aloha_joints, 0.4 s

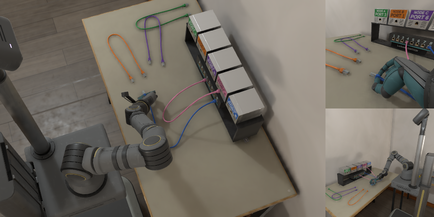R joints 28 65 56 133 12 -39 -18, 380 286 818, -8 61 -79, 99 13 0, 2, tips 15 29 91, 15 49 92, 5 37 55. Torso joints 549. Base. Camera 127 -507 2351, 18 41 -89, 94 -35 2
[0.486, 1.134, 0.984, 2.313, 0.215, -0.674, -0.314, 0.02, 0.015, 0.029, 0.091, 0.015, 0.049, 0.092, 0.005, 0.037, 0.055, 0.549, 0.000, 0.000, 0.000]

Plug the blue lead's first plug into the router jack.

[0.553, 0.900, 1.151, 2.393, 0.456, -0.657, -0.264, 0.00, 0.020, 0.055, 0.069, 0.023, 0.022, 0.068, 0.005, 0.037, 0.054, 0.548, 0.000, 0.000, 0.000]
